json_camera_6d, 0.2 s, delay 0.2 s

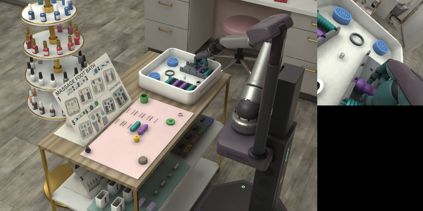R 239 -207 2643, 0 80 60, -83 -33 44, 13, tips 15 27 124, 15 65 126, 7 45 63, -10 43 56, -22 41 51. Base. Camera 1474, 0 -80 -60
{"arm": {"position": [0.239, -0.207, 2.643], "rotation": [-0.550, 0.499, -0.670, -0.835, -0.332, 0.439], "gripper": 0.013, "thumb": [0.015, 0.027, 0.124], "index": [0.015, 0.065, 0.126], "middle": [0.007, 0.045, 0.063], "ring": [-0.010, 0.043, 0.056], "little": [-0.022, 0.041, 0.051]}, "base": [0.000, 0.000, 0.000]}

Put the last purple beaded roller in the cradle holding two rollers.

{"arm": {"position": [0.228, -0.225, 2.605], "rotation": [-0.550, 0.498, -0.670, -0.835, -0.332, 0.439], "gripper": 0.021, "thumb": [0.015, 0.022, 0.124], "index": [0.015, 0.071, 0.126], "middle": [0.007, 0.044, 0.069], "ring": [-0.010, 0.039, 0.061], "little": [-0.022, 0.040, 0.054]}, "base": [0.000, 0.000, 0.000]}
